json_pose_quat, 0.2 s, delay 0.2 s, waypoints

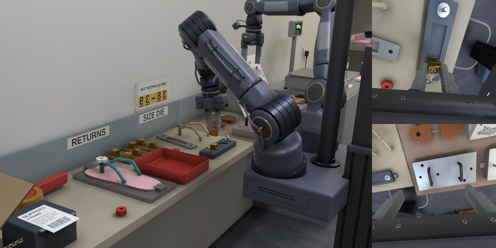R 443 -365 1102, 0 0 -100, 0 -100 0, 110. L 402 -34 896, -15 -2 -99, -97 -19 15, 23. Camera -426 1311 1351, 56 -78 -27, -81 -59 4
{"right": {"position": [0.443, -0.365, 1.102], "rotation": [0.000, -1.000, 0.000, 0.001], "gripper": 0.110}, "left": {"position": [0.402, -0.034, 0.896], "rotation": [0.058, 0.768, -0.636, -0.051], "gripper": 0.023}}

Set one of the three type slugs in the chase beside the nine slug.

{"right": {"position": [0.443, -0.364, 1.102]}, "left": {"position": [0.393, -0.044, 0.874], "rotation": [0.054, 0.737, -0.672, -0.051], "gripper": 0.000}}
